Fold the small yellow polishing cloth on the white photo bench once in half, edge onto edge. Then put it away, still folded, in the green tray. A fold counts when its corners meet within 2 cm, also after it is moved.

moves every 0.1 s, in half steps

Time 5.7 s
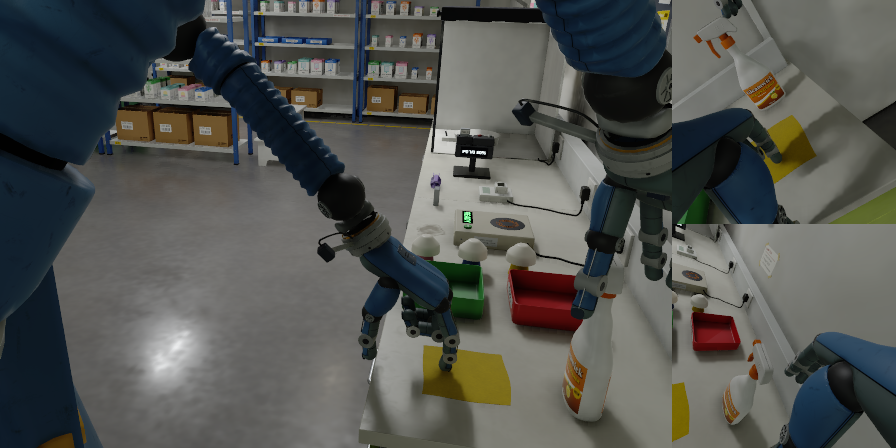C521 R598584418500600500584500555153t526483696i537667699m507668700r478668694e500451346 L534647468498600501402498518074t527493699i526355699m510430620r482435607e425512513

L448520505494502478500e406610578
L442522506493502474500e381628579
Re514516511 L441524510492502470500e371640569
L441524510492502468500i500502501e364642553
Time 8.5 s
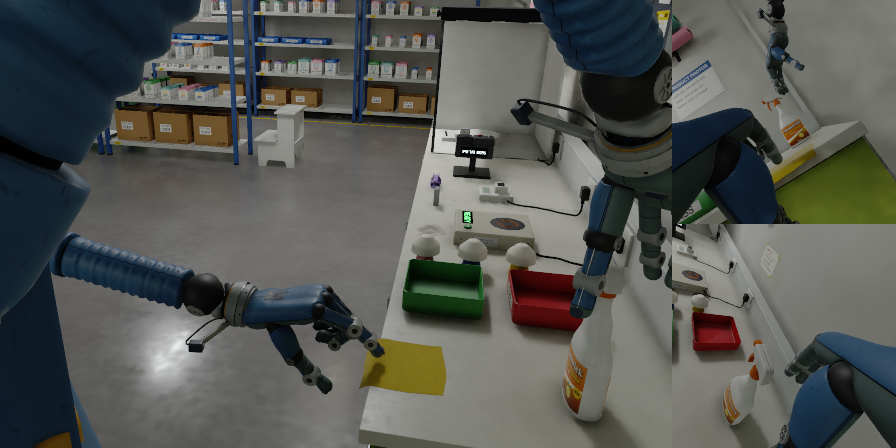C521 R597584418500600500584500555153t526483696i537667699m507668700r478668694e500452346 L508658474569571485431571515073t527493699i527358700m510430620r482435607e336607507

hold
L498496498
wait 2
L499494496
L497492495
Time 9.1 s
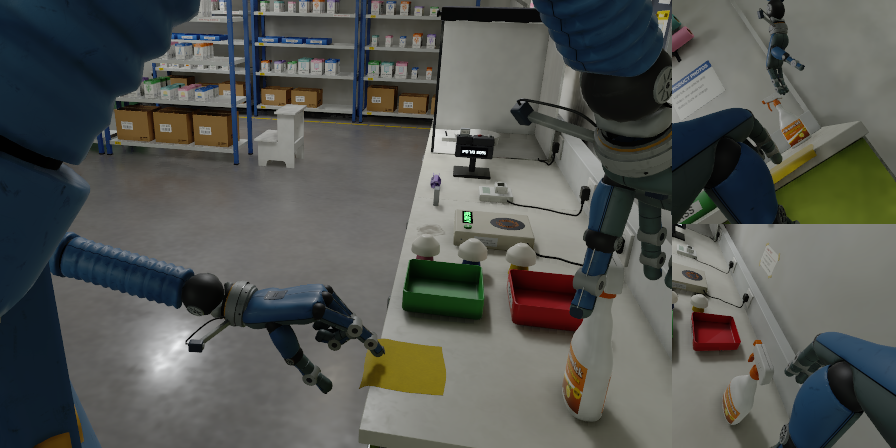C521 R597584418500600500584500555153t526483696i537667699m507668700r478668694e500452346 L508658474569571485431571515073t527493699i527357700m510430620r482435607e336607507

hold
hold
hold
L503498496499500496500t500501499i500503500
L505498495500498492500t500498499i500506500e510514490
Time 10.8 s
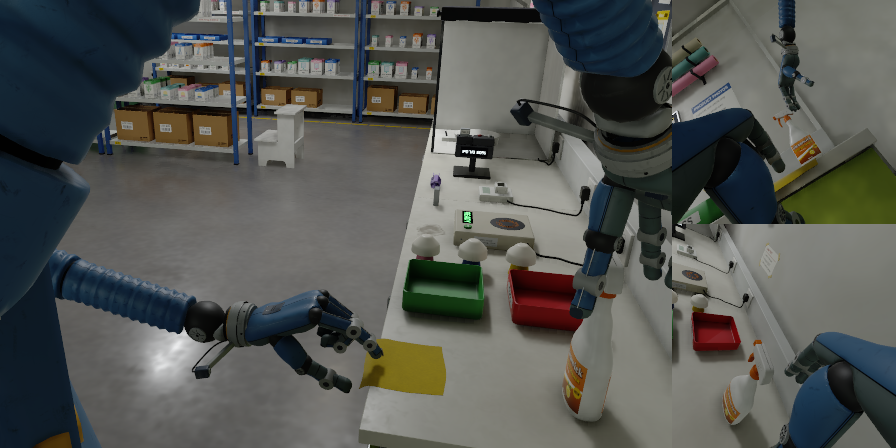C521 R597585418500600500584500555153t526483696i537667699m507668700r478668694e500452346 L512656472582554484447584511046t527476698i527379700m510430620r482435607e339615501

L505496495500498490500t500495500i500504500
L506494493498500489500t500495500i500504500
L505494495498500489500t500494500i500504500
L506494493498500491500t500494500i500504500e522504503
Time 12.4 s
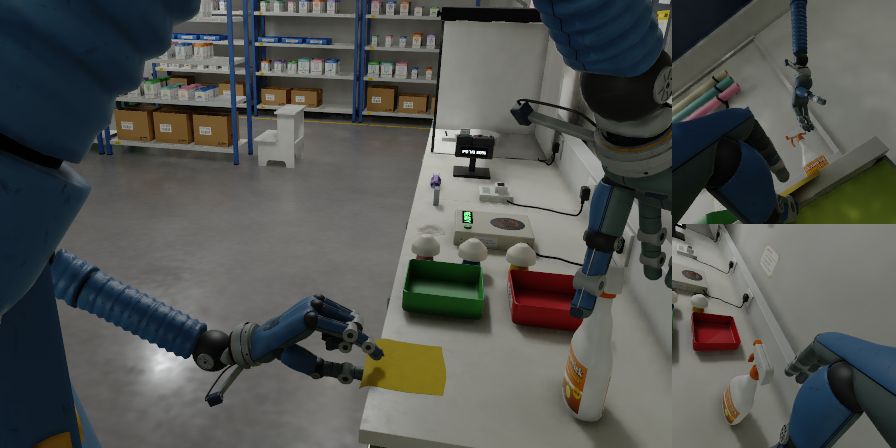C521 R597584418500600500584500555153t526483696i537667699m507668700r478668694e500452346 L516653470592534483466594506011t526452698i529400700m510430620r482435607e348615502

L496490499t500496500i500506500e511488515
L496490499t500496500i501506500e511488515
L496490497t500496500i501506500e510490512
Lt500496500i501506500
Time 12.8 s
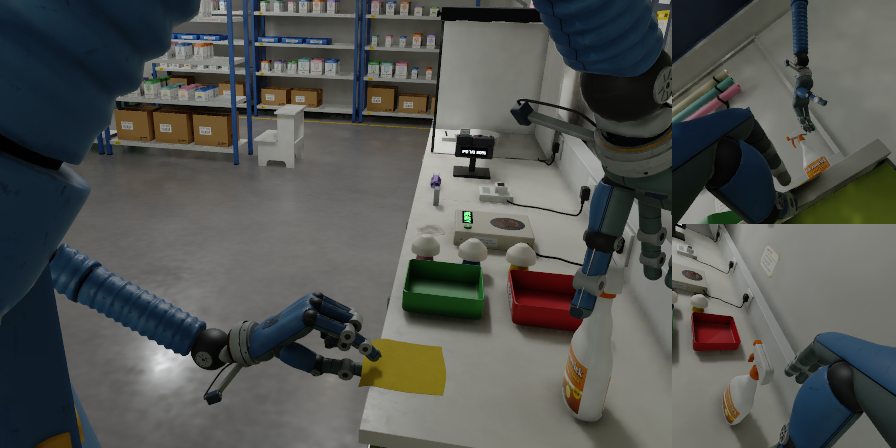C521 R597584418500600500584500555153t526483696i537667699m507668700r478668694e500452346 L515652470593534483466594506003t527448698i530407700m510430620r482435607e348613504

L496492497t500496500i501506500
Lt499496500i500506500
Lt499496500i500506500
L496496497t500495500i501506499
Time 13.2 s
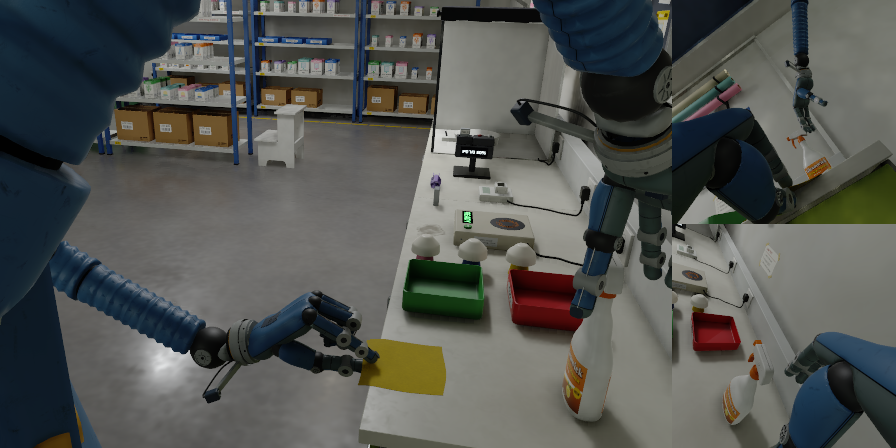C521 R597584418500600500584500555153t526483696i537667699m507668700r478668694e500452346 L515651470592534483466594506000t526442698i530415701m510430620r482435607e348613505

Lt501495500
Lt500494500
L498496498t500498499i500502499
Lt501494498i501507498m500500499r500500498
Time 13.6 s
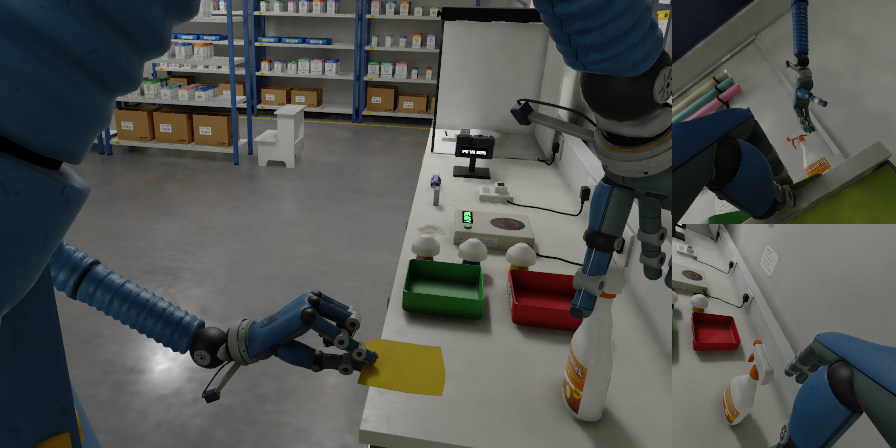C521 R597584418500600500584500555153t526483696i537667699m507668700r478668694e500452346 L515651470592534483466594506000t526441699i531416700m510430620r482435607e348613505

Lt501489497i501511497m501501495r500500495
Lt501485496i502513496
Lm500500495r500500495
L500494498502500502500m500500495r500500495
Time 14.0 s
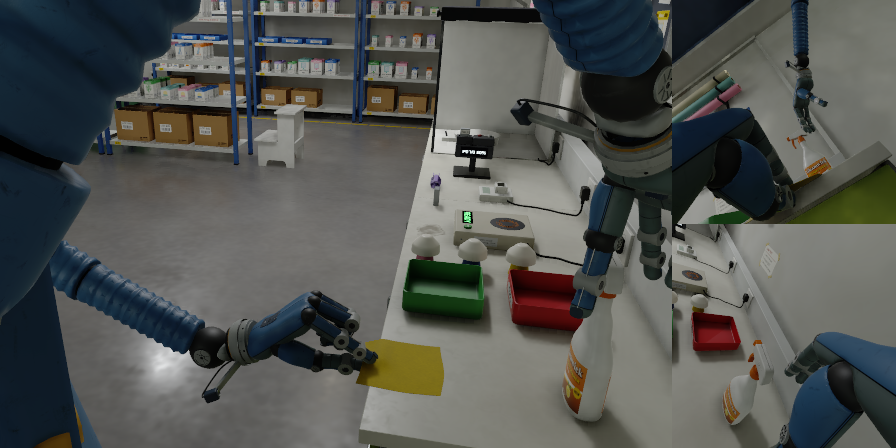C521 R597584418500600500584500555153t526483696i537667699m507668700r478668694e500452346 L515651470592534483466594506000t526440699i531416701m511431615r482435602e348612505

L504484499503500515500m500500495r500499495
L509472498506502530500m500500495r500499496
L511464496508502540500m500500495r500499496
L513462495509500545500m500500495r500499496
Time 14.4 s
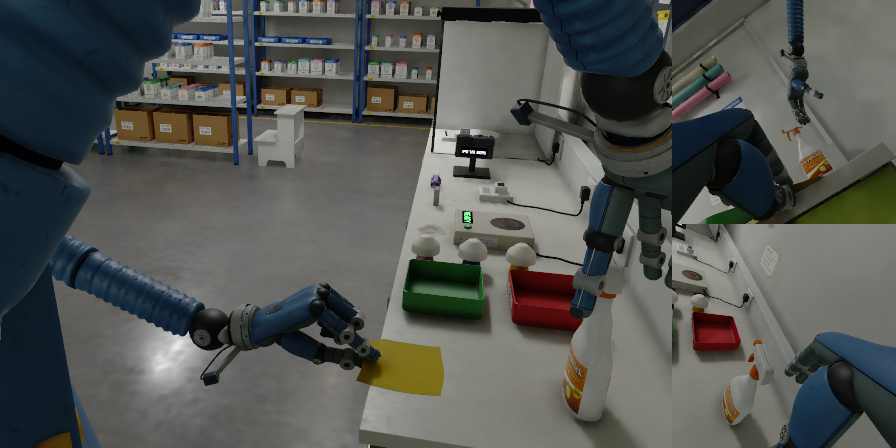C521 R597584418500600500584500555153t526483696i537667699m507668700r478668694e500452346 L516649470588544484456590508000t526440699i531416700m511431608r482434596e345608508

L511466494508500540500m500499496r500499496
L513468486507502534500m500499497r500498497
L513470486506502530500m500498497e505572427
L517470487506502532500m500498498r500498499e530568435
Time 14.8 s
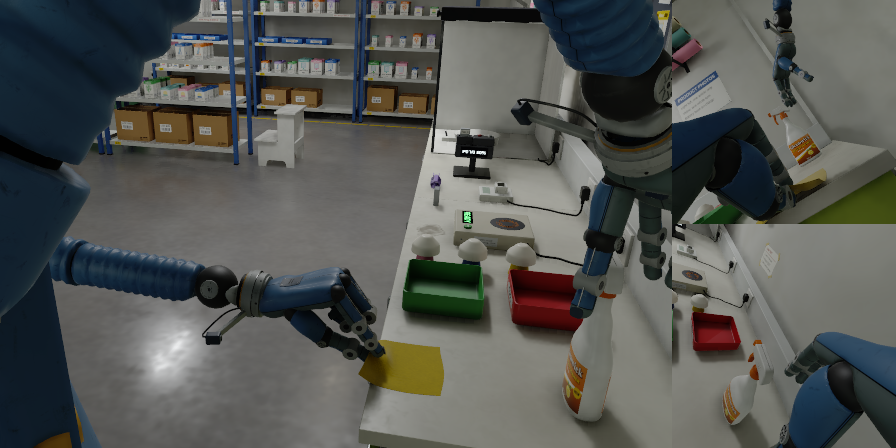C521 R597584418500600500584500555153t526483696i537667699m507668700r478668694e500452346 L518645469572568485434574514000t526441699i531417700m511429602r481432591e342615501

L522470492507498536500e557546461
L529470496508498540500e585516495
L536470495509496543500e606490522
L540472494509498543500e622464544
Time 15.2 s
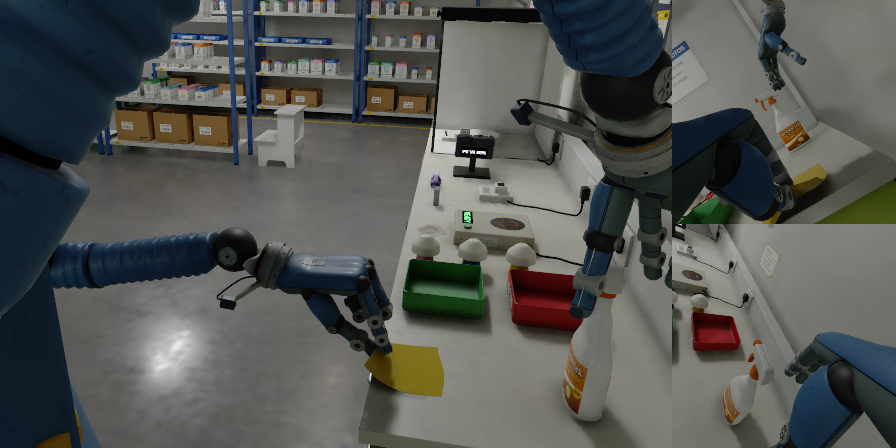C521 R597584418500600500584500555153t526483696i537667699m507668700r478668694e500452347 L522642468554584489418555516000t526441699i531417700m511428601r481431590e354619498

L543476491509498543500e634446554
L547482489509500543500e642432554
L550486488509500543500e649422548
L552492486509500543500e652414536
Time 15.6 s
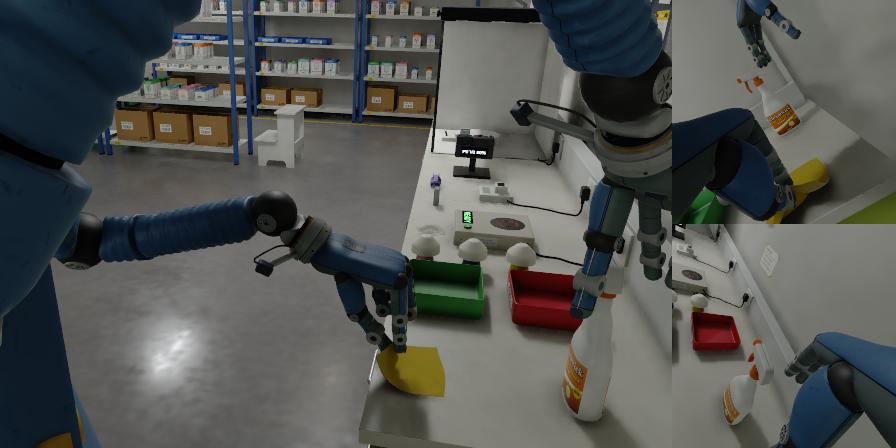C521 R598585418500600500584500555153t526483696i537667699m507668700r478668694e500452347 L528640467532594494407533518000t526441699i531417700m511428601r481431590e378609507

L552496486509500543500e652410524
L553502489508500540500e647412508
L551506490508500539500
L549510490507500536500
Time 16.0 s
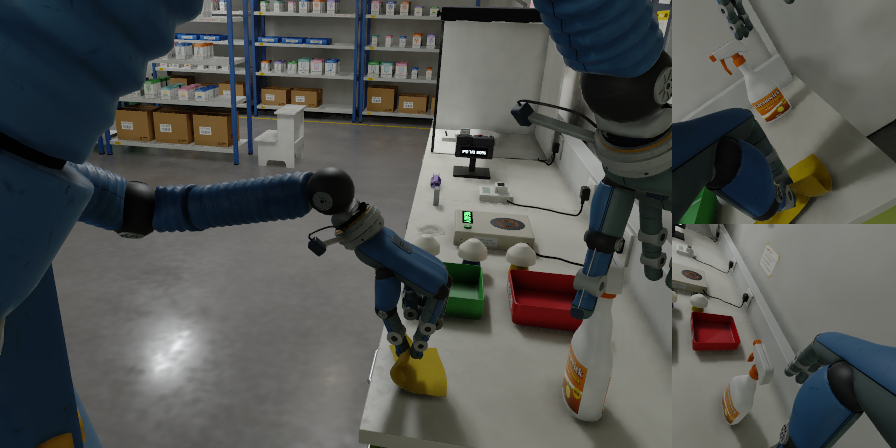C521 R598585418500600500584500555153t526483696i537667699m507668700r478668694e500451346 L537642466503600499402503519000t526441699i531417700m511428601r481431590e404594510

L543512489508500532500
L537512489507500524500
L528508492505500517500
L520504494504500511500
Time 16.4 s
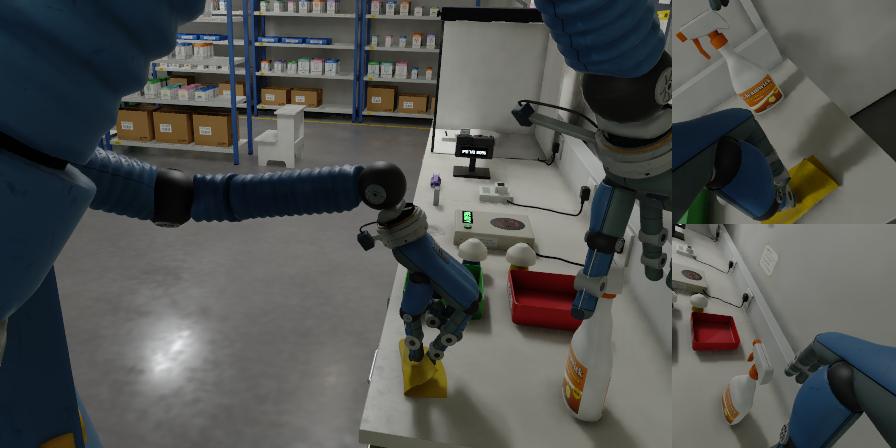C521 R598585418500600500584500555153t526483696i537667699m507668700r478668694e500451346 L544644464484599503403483519000t526441699i531417700m511428601r481431590e421586503

L513500497
L507500497502500500500
hold
hold
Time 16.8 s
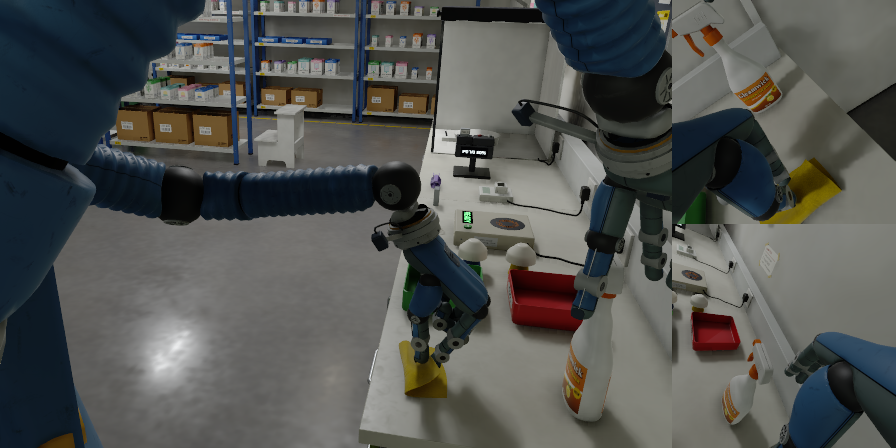C521 R598584418500600500584500555153t526483696i537667699m507668700r478668694e500451346 L545645464481598504404480519000t526441699i531417700m511428601r481431590e425584501

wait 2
L498496500
hold
L498496502
hold
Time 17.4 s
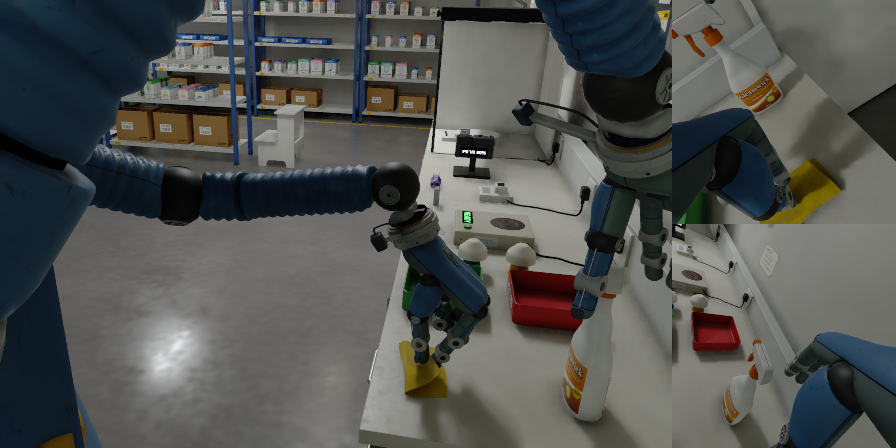C521 R598584418500600500584500555153t526483696i537667699m507668700r478668694e500451346 L545645464481598504404481519000t526441699i531417700m511428601r481431590e425584501

hold
hold
Li502512496
Lt501498498i500499499m500501504r500502503
Lt500520500i497474502m500501509r500504510
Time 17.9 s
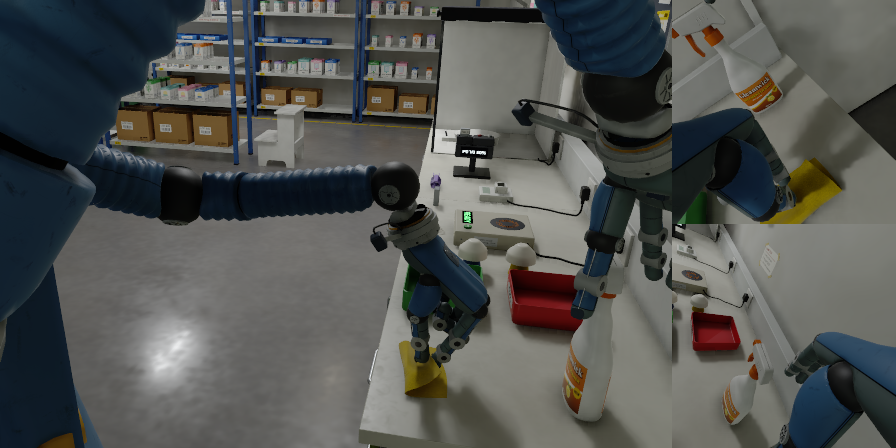C521 R598584418500600500584500555153t526483696i537667699m507668700r478668694e500451346 L545645464481598504404481519000t526441698i531417700m511428602r482431591e425584502

Lt501532500i496459500m500504514r500501511
Lt500532501i497468500m500501507r500501509
Lt500519499i499482498m500500504r500501507
Li499492499m500499506r500502505
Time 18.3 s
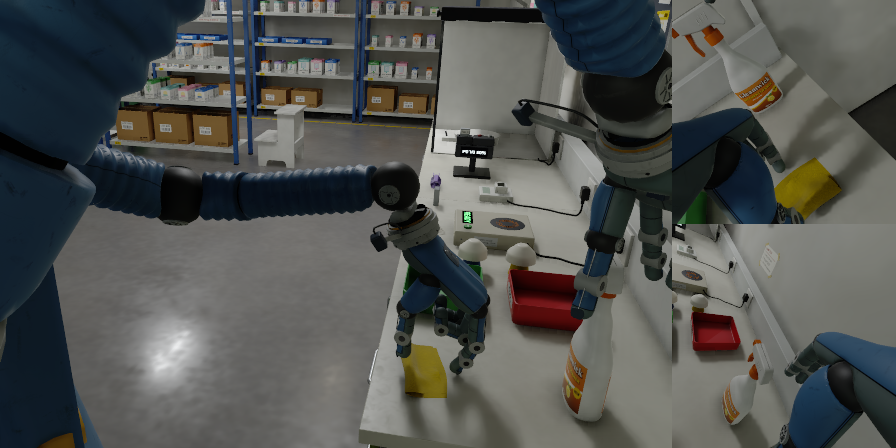C521 R598584418500600500584500555153t526483696i537667699m507668700r478668694e500451346 L545645464481598504404481519046t526476698i527377700m511431615r482435605e425584502

Lt500502499
hold
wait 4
L498494500
L500494500e511504488
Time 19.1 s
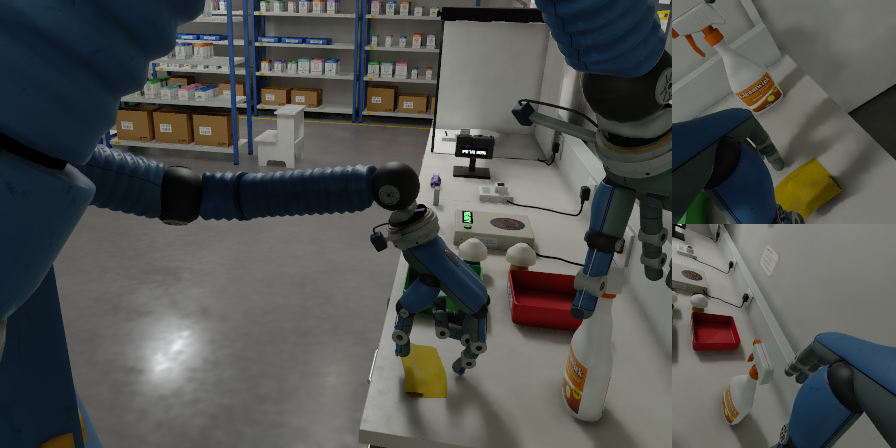C521 R598584418500600500584500555153t526483696i537667699m507668700r478668694e500451346 L545645464481598504404481519049t527477698i526373700m511430620r482436607e425584502

L502492498
L500490498
L496480499500500498500
L490470500499500494500
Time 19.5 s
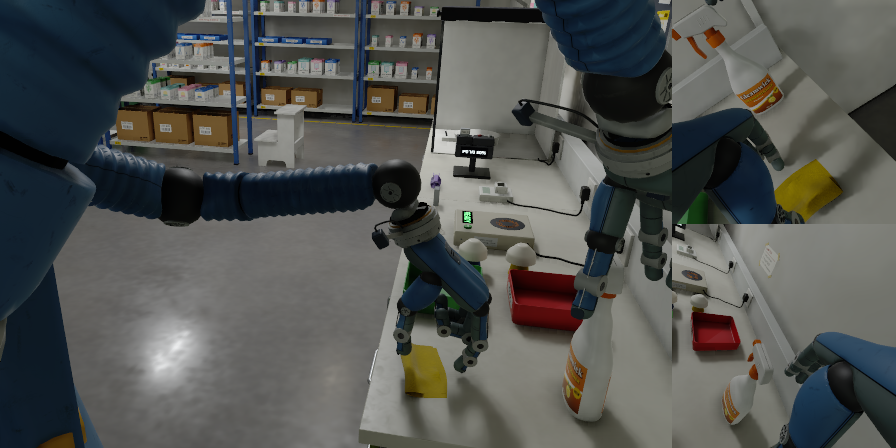C521 R598585418500600500584500555153t526483696i537667699m507668700r478668694e500451346 L546643464482598504404481519049t527477698i526373700m511430620r482436607e425584501

L479464504499500487500
L466466507495500483500e449518528
L459472510494500478500e432528531
L455480511494500478500e426532530
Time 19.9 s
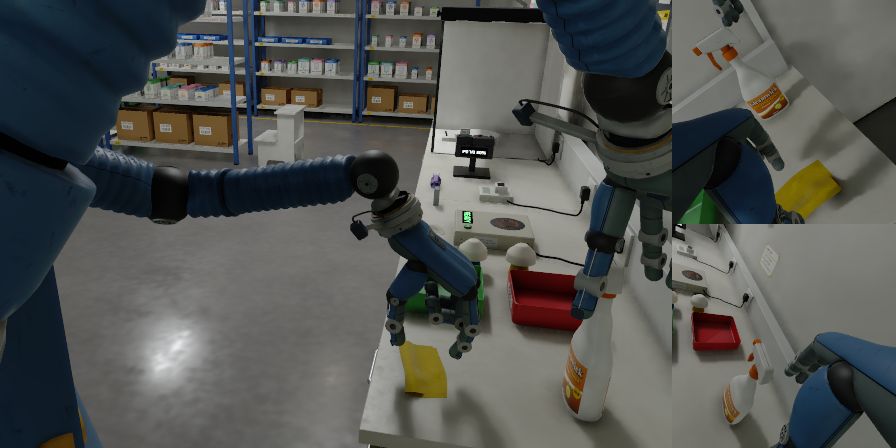C521 R598585418500600500584500555153t526483696i537667699m507668700r478668694e500451346 L542638465491600503402491519049t527477698i526373700m511430620r482436607e416587507

L457486511494500478500
L457492509494500478500
L457496509494500478500
L457498509494500478500e421512526
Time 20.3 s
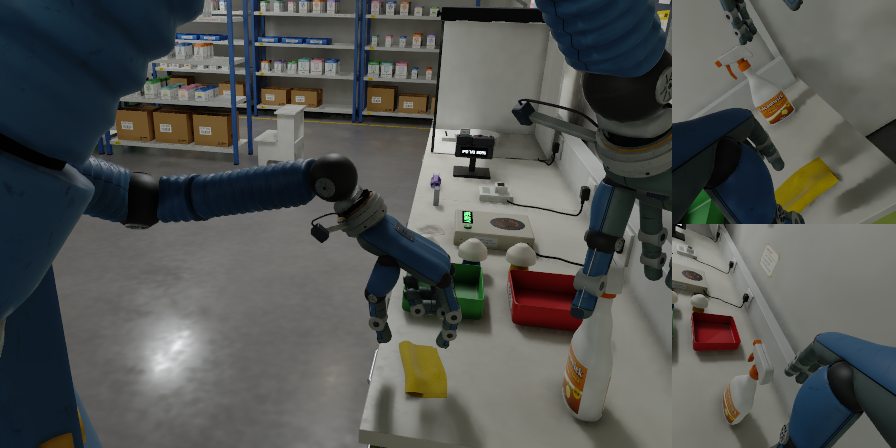C521 R598584418500600500584500555153t526483696i537667699m507668700r478668694e500451346 L536636467506600500402506518049t527477698i526373700m511430620r482436607e401592512

L457502509494502480500e420500530
L457504509494502480500e421500526
L456508507494502478500
L456512507494500478500
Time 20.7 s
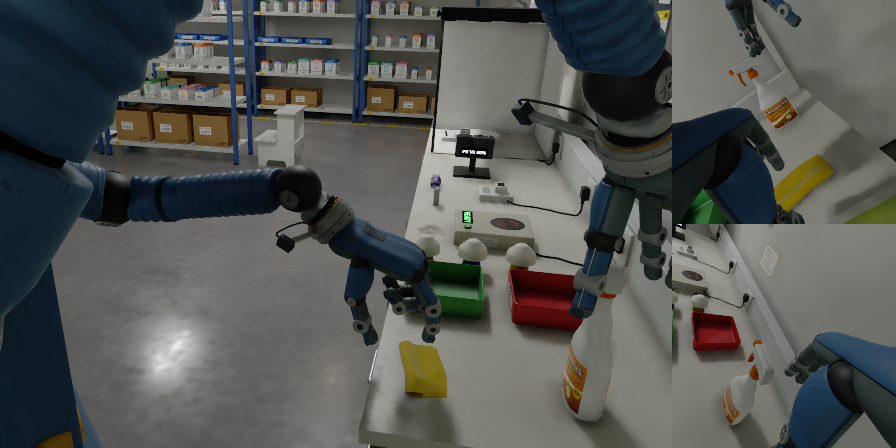C521 R598584418500600500584500555153t526483696i537667699m507668700r478668694e500451346 L529636469520598497404520519049t526477698i526373700m511430620r482436607e385593517

L458516507494500478500
L460522508496500479500
L464528507495500483500
L471532504497500485500
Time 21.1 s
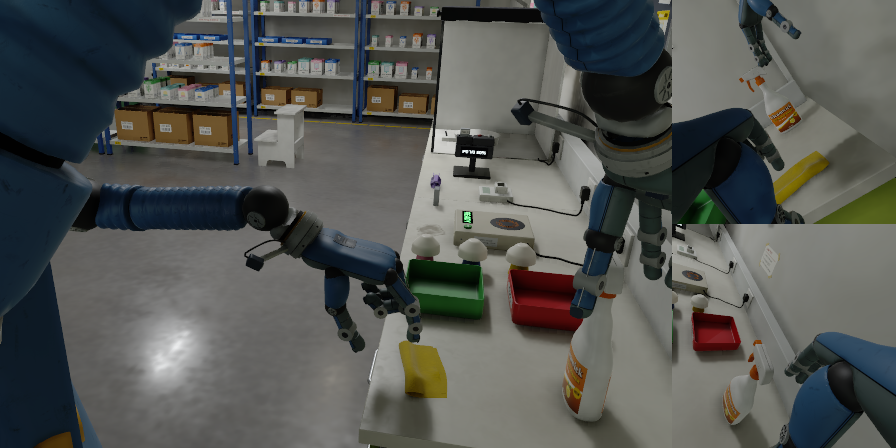C521 R597584418500600500584500555153t526483696i537667699m507668700r478668694e500451346 L523640470533594494408533518049t526477698i526373700m511430620r482436607e369596518

L481528502498500491500
L490524500
hold
hold
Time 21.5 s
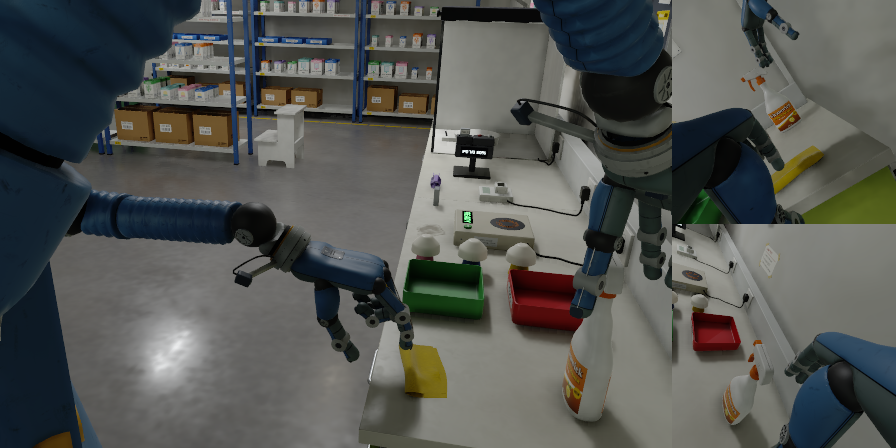C521 R597584418500600500584500555153t526483696i537667699m507668700r478668694e500451346 L521645471537593493409538518049t526477698i526373700m511430620r482436607e364598517

hold
hold
hold
hold
L501498494
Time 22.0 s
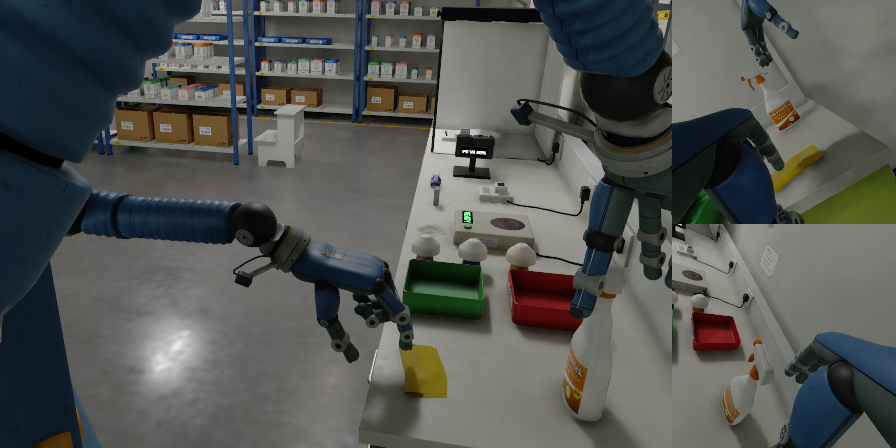C521 R597584418500600500584500555153t526483696i537667699m507668700r478668694e500451346 L521645471537593493409537518049t526477698i526373700m511430620r482436607e364598517

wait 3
L498496498
hold
L499498496
L502504488500494500500
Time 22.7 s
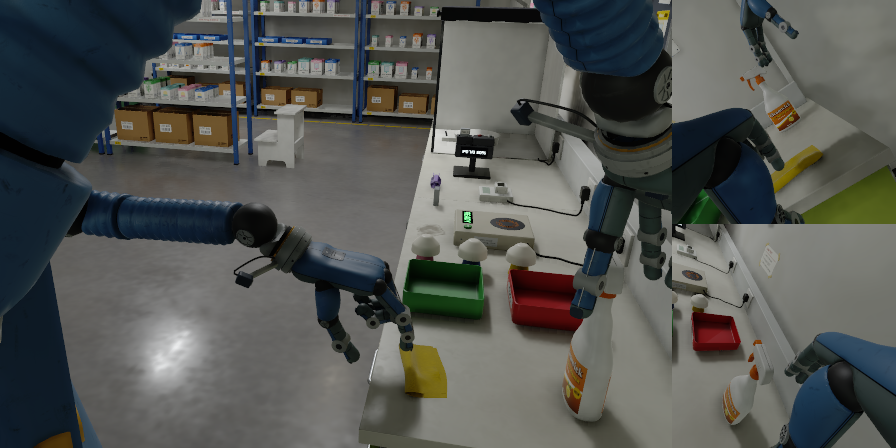C521 R597584418500600500584500555153t526483696i537667699m507668700r478668694e500451346 L521645470537593493409537518049t526477698i526373700m511430620r482436607e364598517

L504510478500486500500
L508516473500480500500e514562452
L508518471500480498500e515566448
L510518480502486498500e517550459
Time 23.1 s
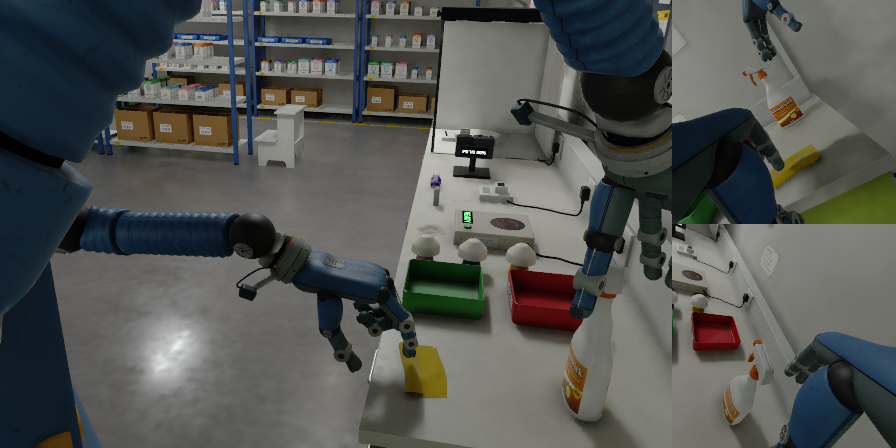C521 R597584418500600500584500555153t526483696i537667699m507668700r478668694e500451346 L522647467537593496408537509049t526477698i526373700m511430620r482436607e365606511

L511520488
L513520497
L511520498
L507516497
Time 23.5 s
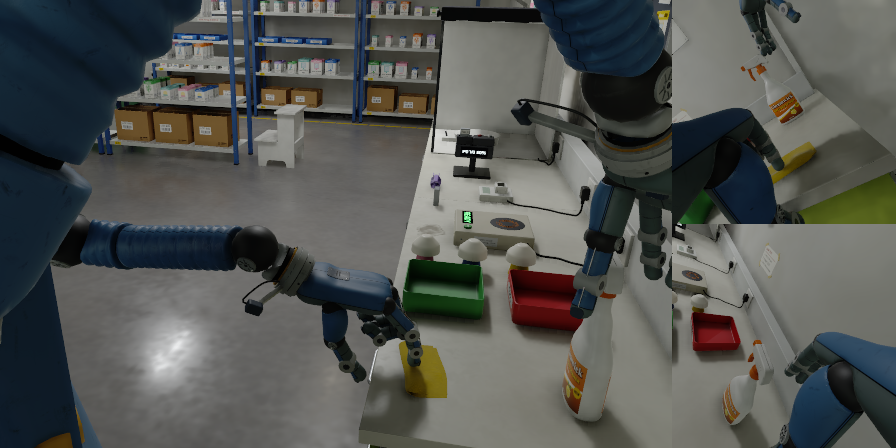C521 R598584418500600500584500555153t526483696i537667699m507668700r478668694e500452346 L525652466537593498407537506049t526477698i526373700m511430620r482436607e367611507

L502510498
L490506500499502496500
L477504503499504494500
L461504510500508490500
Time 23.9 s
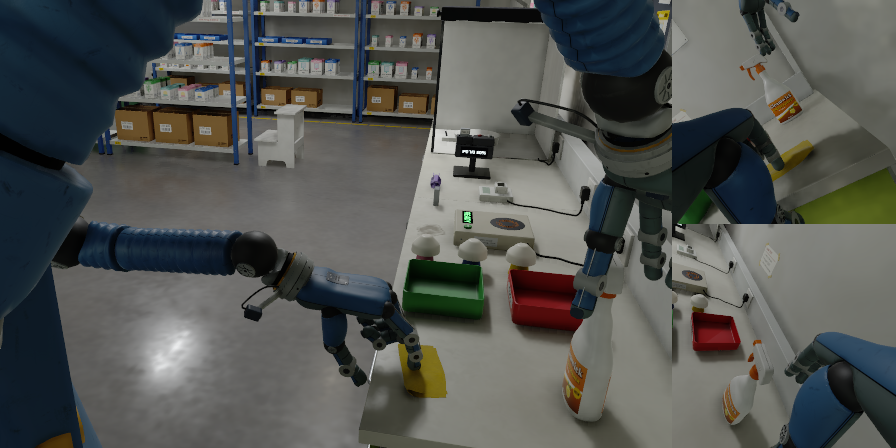C521 R598584418500600500584500555153t526483696i537667699m507668700r478668694e500452346 L524653466539592497408539507049t526477698i526372700m511430620r482436607e365611507

L454504513499510487500i500501500
L448506516499512487500
L448504516497512487500
L448506516497512487500
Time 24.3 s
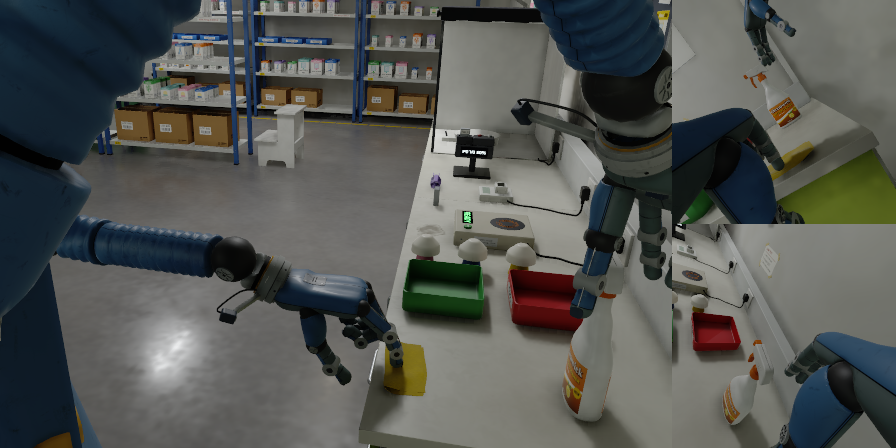C521 R597584418500600500584500555153t526483696i537667699m507668700r478668694e500452346 L516654469546589494412546513049t526477698i526373700m511430620r482436607e353606511

L450506514496510489500
L457504511498510491500
L468502508497508493500
L481496504
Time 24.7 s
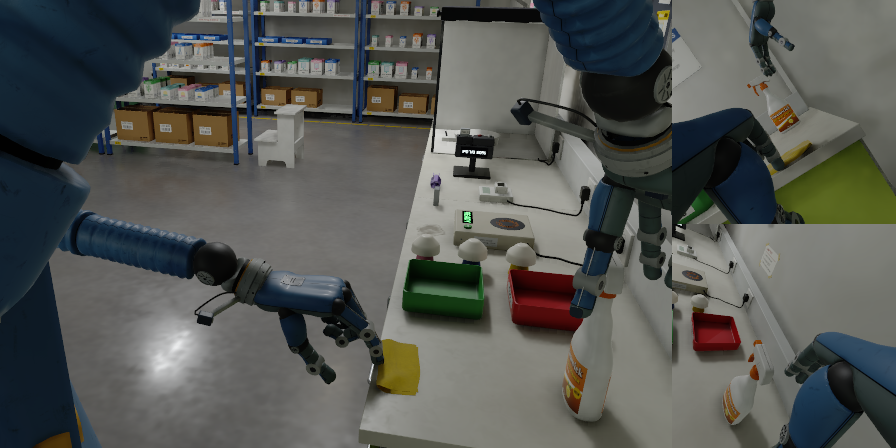C521 R597584418500600500584500555153t526483696i537667699m507668700r478668694e500452346 L508655471552585490417553517049t526477698i526373700m511430620r482436607e343600514

L492490500498502498500
L498486498498500491500
L501486496497500483500
L499490496
